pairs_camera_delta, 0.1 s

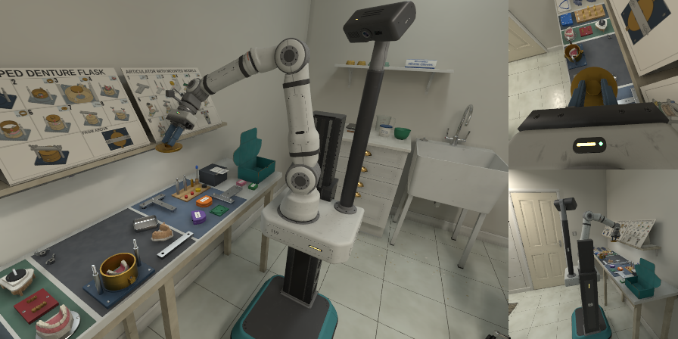R -310 -102 905, -44 88 -17, -77 -28 58, 29. Base. Camera 645, 4 -91 -40

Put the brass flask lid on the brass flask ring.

position x=+0 y=+18 z=+9 rotation rx=-0.1 ry=+0.0 rz=+0.1 grip=-29 | base forward=+0 left=+0 turn_left=+0.0
